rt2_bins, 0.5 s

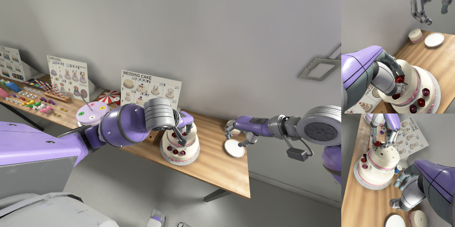R 386 -131 245, 0 1 -100, 50 86 1, 30, tips 15 24 125, 23 69 125, 6 70 125, -10 40 66. L 357 66 226, 0 0 -100, -93 38 0, 18, tips 15 -29 124, 24 -62 125, 7 -63 125, -10 -43 56. Base. Head 20 48. Camera 99 27 635, 63 23 -74, 34 -94 0

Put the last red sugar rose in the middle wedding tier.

0 128 128 128 128 128 128 175 128 128 128 128 128 128 128 128 128 128 128 128 127 128 117 132 128 128 247 128 128 128 128 128 128 128 128 128 128 128 128 128 128 128 128 128
